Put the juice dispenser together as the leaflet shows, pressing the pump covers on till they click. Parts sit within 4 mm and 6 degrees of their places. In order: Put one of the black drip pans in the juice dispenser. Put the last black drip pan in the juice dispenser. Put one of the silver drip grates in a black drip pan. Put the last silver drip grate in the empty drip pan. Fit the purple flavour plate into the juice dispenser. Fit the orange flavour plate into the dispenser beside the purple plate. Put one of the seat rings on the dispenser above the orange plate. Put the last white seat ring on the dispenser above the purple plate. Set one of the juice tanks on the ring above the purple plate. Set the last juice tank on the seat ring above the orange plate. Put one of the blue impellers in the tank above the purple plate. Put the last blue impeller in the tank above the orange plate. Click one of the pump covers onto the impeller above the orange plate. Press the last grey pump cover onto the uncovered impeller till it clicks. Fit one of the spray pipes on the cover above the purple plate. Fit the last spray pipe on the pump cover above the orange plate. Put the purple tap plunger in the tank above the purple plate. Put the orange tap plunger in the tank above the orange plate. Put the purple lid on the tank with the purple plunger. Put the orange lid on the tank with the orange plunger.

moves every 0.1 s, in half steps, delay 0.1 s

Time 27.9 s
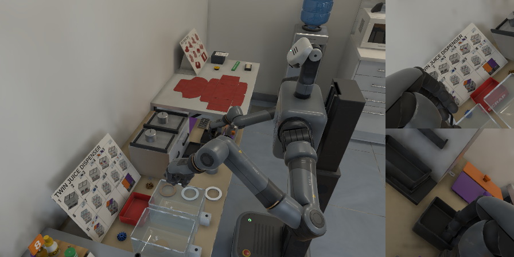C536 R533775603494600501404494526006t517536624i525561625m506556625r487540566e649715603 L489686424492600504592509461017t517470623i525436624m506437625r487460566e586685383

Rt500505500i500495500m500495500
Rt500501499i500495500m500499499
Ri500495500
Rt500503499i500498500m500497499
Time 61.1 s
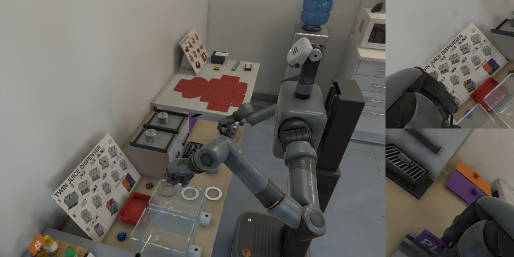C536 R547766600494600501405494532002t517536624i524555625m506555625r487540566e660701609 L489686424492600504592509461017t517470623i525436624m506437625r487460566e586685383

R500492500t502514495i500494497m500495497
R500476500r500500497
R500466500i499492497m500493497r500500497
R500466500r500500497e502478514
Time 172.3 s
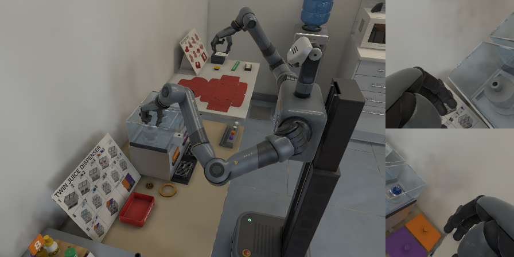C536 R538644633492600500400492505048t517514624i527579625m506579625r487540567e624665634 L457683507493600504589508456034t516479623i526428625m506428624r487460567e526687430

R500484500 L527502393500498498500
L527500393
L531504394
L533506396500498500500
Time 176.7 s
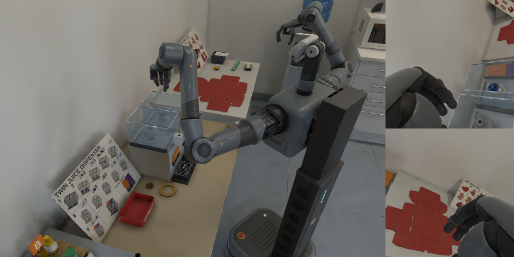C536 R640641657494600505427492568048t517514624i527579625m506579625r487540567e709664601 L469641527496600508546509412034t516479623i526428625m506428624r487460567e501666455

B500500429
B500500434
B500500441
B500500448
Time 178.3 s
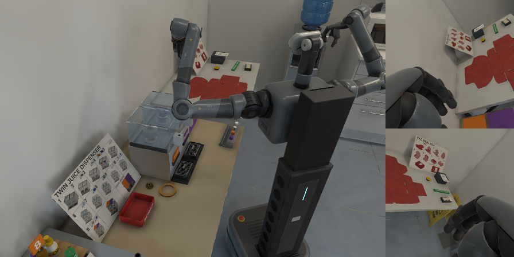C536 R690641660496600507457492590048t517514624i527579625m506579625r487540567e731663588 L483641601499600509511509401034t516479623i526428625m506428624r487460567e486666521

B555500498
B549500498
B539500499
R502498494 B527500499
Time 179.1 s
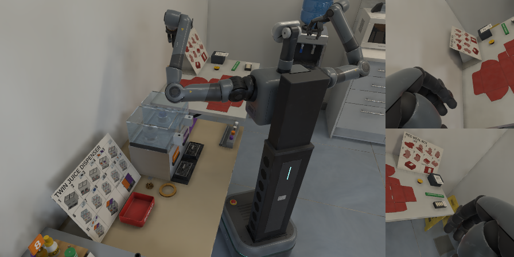C536 R682641687496600507457492590048t517514624i527579625m506579625r487540567e724663613 L476641628499600509511509401034t516479623i526428625m506428624r487460567e479666545

B500500525
R494502509500498500500 L495504507 B501500531
L496502500 B500500537
B500500543
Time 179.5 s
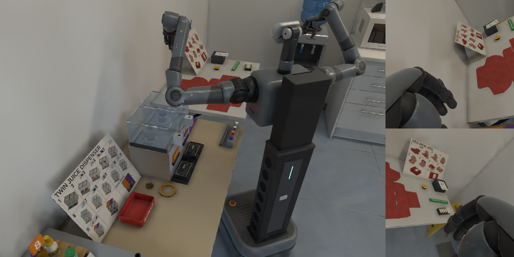C536 R671641693495600507449492586048t517514624i527579625m506579625r487540567e718663623 L470641618499600509518509402034t516479623i526428625m506428624r487460567e480666533

R501498494 B500500550
B500500555
B500500560
B500500565
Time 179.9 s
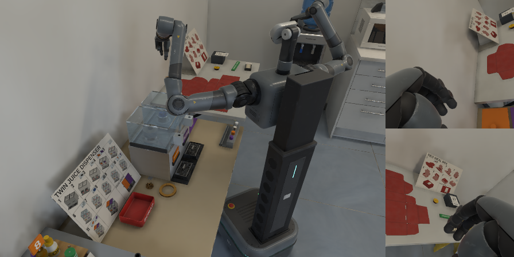C536 R652641699494600506438491578048t517514624i527579625m506579625r487540567e709664635 L462641597497600509531509406034t516479623i526428625m506428624r487460567e483666518

R498500499 L500500497 B500500569
B500500573
R499498499 B500500576
B500500579
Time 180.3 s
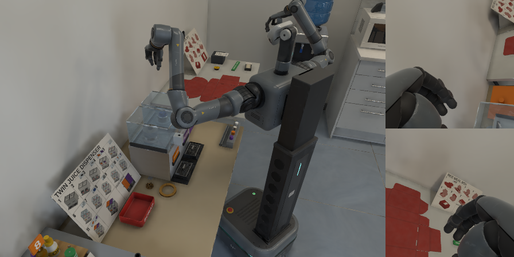C536 R615641704493600505422492562048t517514624i527579625m506579625r487540567e682663658 L455641561495600508553509416034t516479623i526428625m506428624r487460567e495666485

B500500582
B500500583
B500500583
B500500583
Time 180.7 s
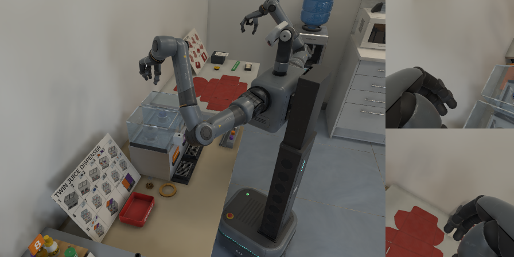C536 R580641702492600503410492543048t517514624i527579625m506579625r487540567e661663670 L456641527494600507570509429034t516479623i526428625m506428624r487460567e510666465

B500500583
B500500583
B500500580
B500500578
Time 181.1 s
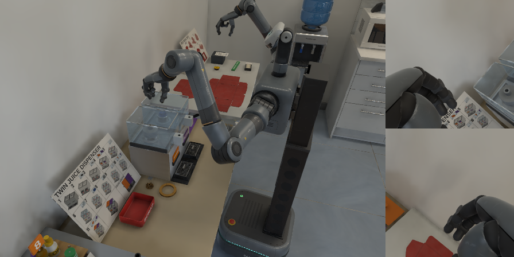C536 R538641687492600501402492516048t517514624i527579625m506579625r487540567e620663680 L468641484492600505587509452034t516479623i526428625m506428624r487460567e541666438

B500500575
B500500572
B500500567
R502500500 B500500562
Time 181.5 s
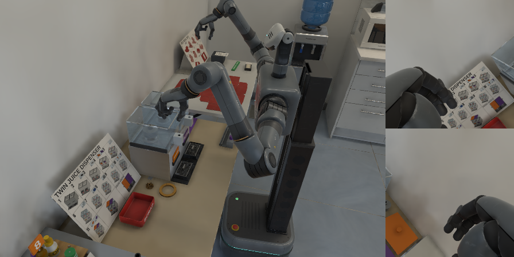C536 R509641667492600499401492493048t517514624i527579625m506579625r487540567e591663679 L487641454491600503596509473034t516479623i526428625m506428624r487460567e567666425

B500500558
R502500502 B500500552
L500500502 B500500547
B500500541
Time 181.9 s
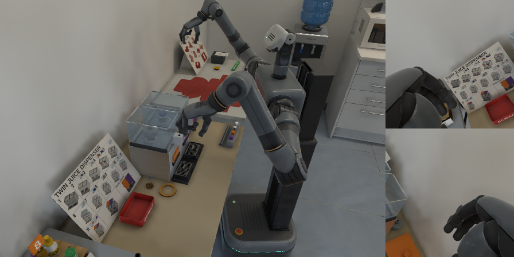C536 R491641648492600498403492476048t517514624i527579625m506579625r487540567e570663674 L505641434491600501599509489034t516479623i526428625m506428624r487460567e588666420

B500500534
B500500527
R502500502 L500498502 B500500520
B500500513
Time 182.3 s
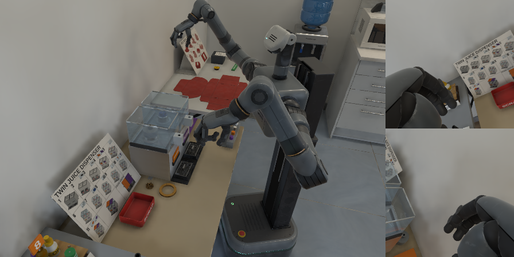C536 R482641637492600497406492468048t517514624i527579625m506579625r487540567e561663670 L516641425491600501600509499034t516479623i526428625m506428624r487460567e598666418

R501500502 L498500501 B500500506
hold
L499500502
hold
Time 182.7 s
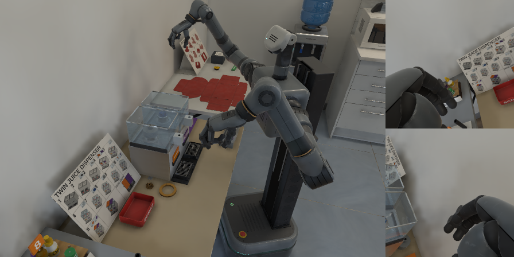C536 R480641634492600497407492465048t517514624i527579625m506579625r487540567e558664669 L518641423491600500600509501034t516479623i526428625m506428624r487460567e601666418

hold
R492518500t500502500i500499500m500498500
R480540499t500503500
R468562497500498500500t500508499i500496500m500496499r500500498
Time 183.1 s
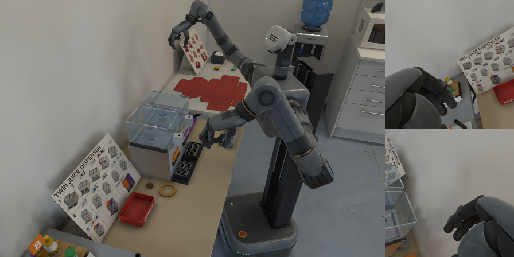C536 R479642634492600497407492465048t517515624i526579625m506578625r487540567e558665669 L519641423491600500600509501034t516479623i526428625m506428624r487460567e601666418

R459576497499496502500t500501500i500498500m500500499r500500499
R454586496499492502500m500501500r500500501
R450590495499488502500t500497500r500500501
R446588492499480504500
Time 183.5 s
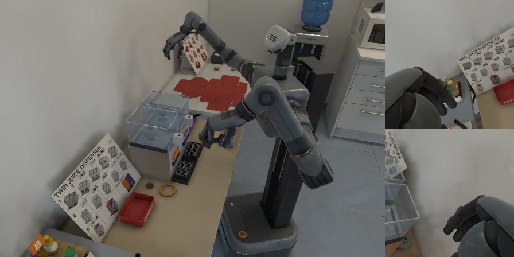C536 R471659633492600496408491462042t517518624i526577625m506577624r487540566e558673669 L518641423491600500600509501034t516479623i526428625m506428624r487460567e601666418

R442586486498474506500
R437582481497478505500
R436580477497482505500
R434580474499484504500
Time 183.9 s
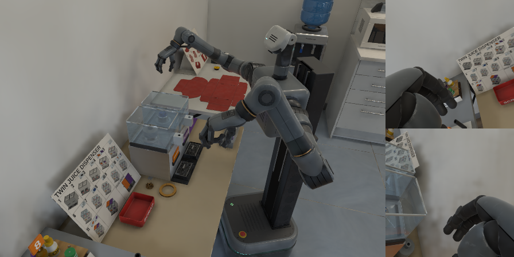C536 R456680630490599492416488446044t517517624i526577625m506577625r487540567e554682665 L518641423491600500600509501034t516479623i526428625m506428624r487460567e601666418

R434580474499484504500
R436578475497484505500
R438580477497482505500
R444584479497480503500
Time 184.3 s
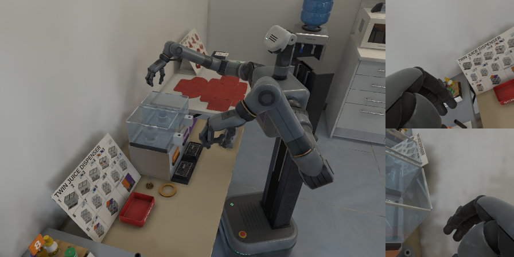C536 R444696624489599490423485438044t517517624i526577625m506577625r487540567e547686660 L518641423491600500600509501034t516479623i526428625m506428624r487460567e601666418

R446588477497480503500
R453590475497482505500
R460592473497484505500
R469594471499486504500
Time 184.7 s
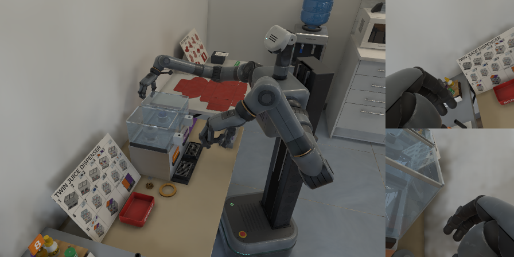C536 R431718618488598485435481426044t517517624i526577625m506577625r487540567e536693649 L518641423491600500600509501034t516479623i526428625m506428624r487460567e601666418

R473596468499490502500
R476596465499494502500
R479594463499496502500
R482588466
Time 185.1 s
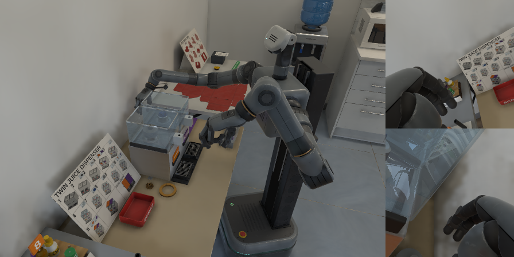C536 R425737612488598483441480422044t517517624i526577625m506577625r487540567e531698641 L518641423491600500600509501034t516479623i526428625m506428624r487460567e601666418

R487578472500498500500
R492560477
R494540484
R496520491
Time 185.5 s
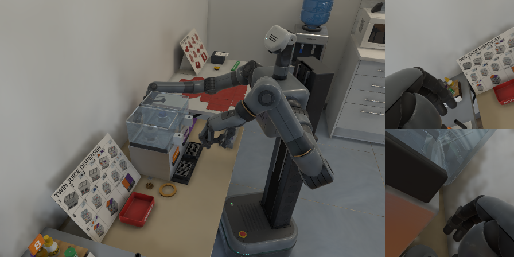C536 R422755605489598483442480421044t517517624i526577625m506577625r487540567e526701631 L518641423491600500600509501034t516479623i526428625m506428624r487460567e601666418

hold
hold
hold
R501512502
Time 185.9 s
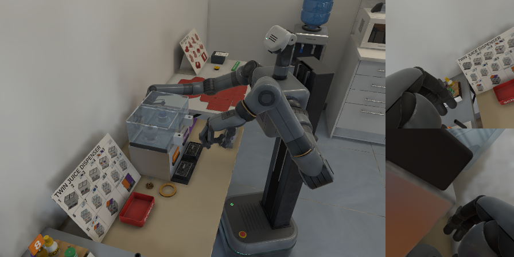C536 R422757604488598483442480421044t517517624i526577625m506577625r487540567e526701630 L518641423491600500600509501034t516479623i526428625m506428624r487460567e601666418

R501526502t500503500i500497500m500497500
R500534500t500509500i499491500m500491500
R500534500t500512500i499487500m500488500
R500530500t500511500i499488500m500488500
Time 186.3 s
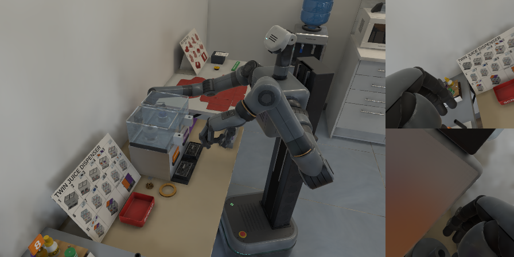C536 R422763605488598483442479421028t517524624i525569625m506569625r487540567e525701627 L518641423491600500600509501034t516479623i526428625m506428624r487460567e601666418

R500524500t500506500i499493500m500494500
R500514500m500495500
Rt501505498i500495498m500497498r500500499
Rt501513496i499491497m500493497r500500497
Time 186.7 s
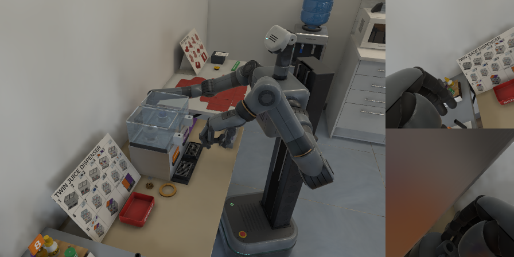C536 R422766605488598483442479421018t517529624i525563625m506563625r487540567e524701625 L519641423491600500600509501034t516479623i526428625m506428624r487460567e601666418

Rt502522492i499488495m500490495
Rt503523492i499488496r500500497
Rt503523492i499486496m500488495r500500497
R502498501r500500497
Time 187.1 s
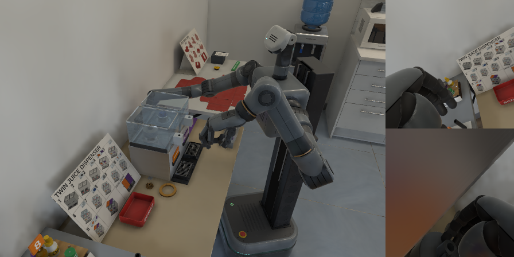C536 R422767605488598483442480421014t516531623i525561625m506562624r487540563e524701625 L519641423491600500600509501034t516479623i526428625m506428624r487460567e601666418

R499486502r500500497
R499472502i499487495r500500497
R500464500
R502468501t503520493i499489496m500491496r500501498
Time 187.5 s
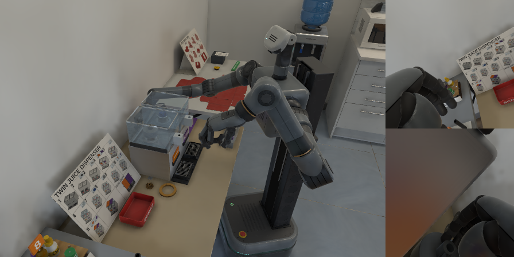C536 R422762605488598483442480421014t516530623i525560625m506561624r487540559e525702628 L518641423491600500600509501034t516479623i526428625m506428624r487460567e601666418

R500480500t503519494i499490497m500492497r500501498
hold
Rt503518494r500501499
Rt503517495i499490497m500492497
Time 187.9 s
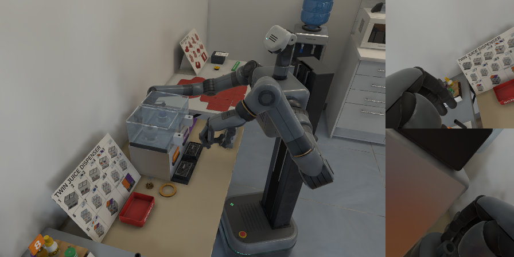C536 R422759605488598483442480421014t516530623i525561625m506562624r487541557e526701629 L518641423491600500600509501034t516479623i526428625m506428624r487460567e601666418

Rt503516495i499491497m500493497r500501499
Rt503515495
R501498498t502515496i499492497
Rt502516495
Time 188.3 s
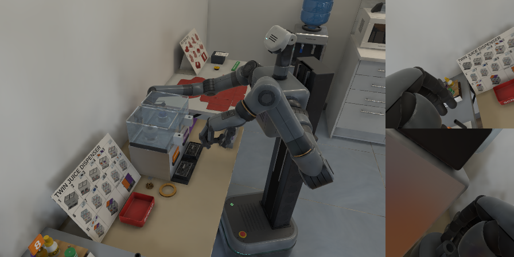C536 R422759605488598483442480421015t517530623i525561625m506562624r486542556e526701629 L518641423491600500600509501034t516479623i526428625m506428624r487460567e601666418

R501498498t502519494i499490496m500492497
Rt503521493i499489496
Rt503522492m500491496
Rt504523492i499489496m500490496
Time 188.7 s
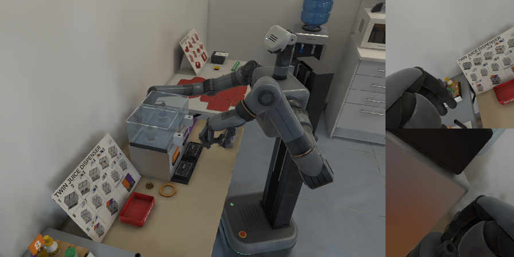C536 R422759604488598483442480421014t516530623i525560624m506562624r486542556e526702629 L518641423491600500600509501034t516479623i526428625m506428624r487460567e601666418

R499488502
R498468506i499488496
R495442511500502500500e505484526
R494420513500504500500t503521492i499489496m500491496
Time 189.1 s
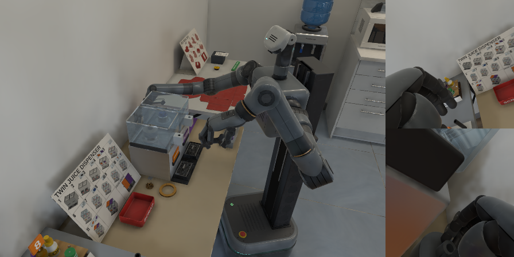C536 R421752606488598483442480421014t517530623i525560625m506561624r486542556e526700632 L518641423491600500600509501034t516479623i526428625m506428624r487460567e601666418

R494404513500504500500t503520493m500492496
R495394511500504500500
R495392509501504498500
R496390507
